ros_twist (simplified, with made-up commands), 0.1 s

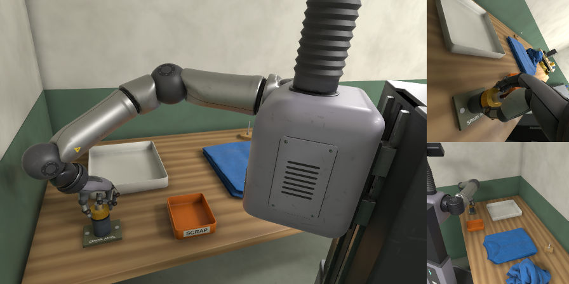R 474 -2 80, 0 1 -100, -34 -94 -1, 35, tips 14 16 105, 20 63 105, 5 63 105, -8 36 47. Base. Camera 68 414 526, 27 -86 -43, -94 -33 7

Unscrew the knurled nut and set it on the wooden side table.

twist: {linear: {x: 0.000, y: 0.000, z: 0.000}, angular: {x: -0.04, y: 0.04, z: 2.18}}
gripper: {position: 0.020}
thumb: {thumb_x: 0.000, thumb_y: 0.000, thumb_z: 0.000}
index: {index_x: 0.000, index_y: 0.000, index_z: 0.000}
middle: {middle_x: 0.000, middle_y: 0.000, middle_z: 0.000}
ring: {ring_x: 0.000, ring_y: 0.000, ring_z: 0.000}
cmd_vel: {linear: {x: 0.000, y: 0.000}, angular: {z: 0.00}}
